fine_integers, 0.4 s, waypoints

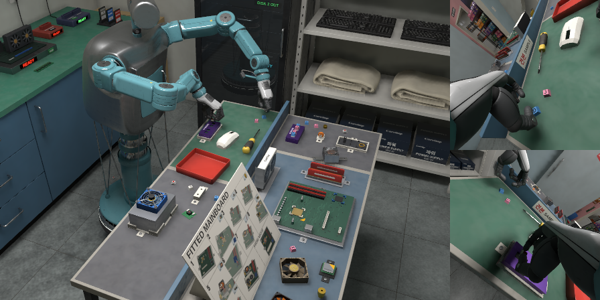R 451 3 881, 0 0 -100, 100 2 -1, 3, tips 17 33 107, 18 57 108, 6 45 63. L 631 180 885, 0 0 -100, -71 71 0, 14, tips 17 -27 107, 17 -68 108, 6 -44 74. Base. Camera 1198 -1621 1987, -32 75 -58, 92 40 1
45123,297,88075,-21978,-22424,85,254,1718,3327,10696,1842,5708,10791,639,4452,6311,63086,17970,88518,11984,-29025,-15,1364,1733,-2699,10671,1739,-6756,10776,596,-4370,7433,0,0,0

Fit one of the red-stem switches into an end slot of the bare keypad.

45075,302,86772,-22117,-22059,326,18,1688,3947,10357,1941,5110,10480,641,4459,6309,63085,17971,88525,11984,-29023,-15,1352,1730,-2706,10669,1739,-6731,10776,569,-4385,7408,-1,5,1
